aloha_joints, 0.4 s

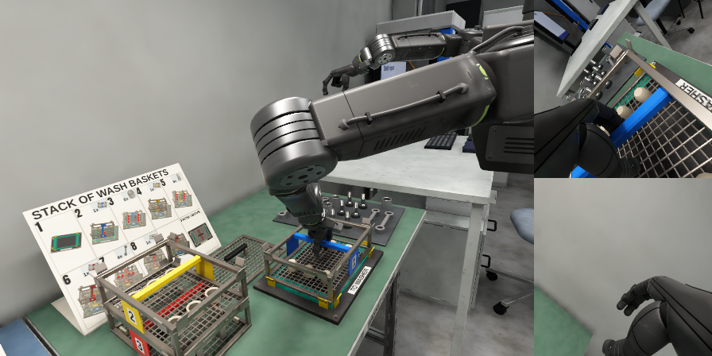R joints 128 68 -119 119 54 -54 64, 562 -280 430, 37 0 -93, 93 0 37, 40, tips 13 14 104, 20 66 105, 5 67 105, -8 34 56, -18 33 50. L joints 80 45 -122 106 80 -19 -28, 424 106 68, 13 2 -99, -7 100 1, 27, tips 12 -19 104, 20 -59 105, 5 -58 105, -9 -33 54, -18 -33 48. Torso joints 857. Base. Camera 97 729 502, 58 -75 -31, -80 -59 -8
[1.392, 0.783, -2.127, 1.848, 1.404, -0.333, -0.490, 0.33, 0.012, -0.019, 0.104, 0.020, -0.059, 0.105, 0.005, -0.058, 0.105, -0.009, -0.033, 0.054, -0.018, -0.033, 0.048, 2.241, 1.194, -2.076, 2.078, 0.951, -0.951, 1.124, 0.49, 0.013, 0.014, 0.104, 0.020, 0.066, 0.105, 0.005, 0.067, 0.105, -0.008, 0.034, 0.056, -0.018, 0.033, 0.050, 0.857, 0.000, 0.000, 0.000]

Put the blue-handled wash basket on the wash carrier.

[1.522, 0.848, -2.115, 1.975, 1.462, -0.428, -0.465, 0.32, 0.013, -0.020, 0.104, 0.020, -0.058, 0.105, 0.005, -0.058, 0.105, -0.009, -0.034, 0.059, -0.018, -0.033, 0.050, 2.192, 1.263, -2.110, 2.156, 0.961, -0.965, 1.128, 0.57, 0.013, 0.010, 0.104, 0.020, 0.069, 0.105, 0.005, 0.069, 0.105, -0.009, 0.034, 0.055, -0.018, 0.033, 0.051, 0.859, 0.000, 0.000, 0.000]
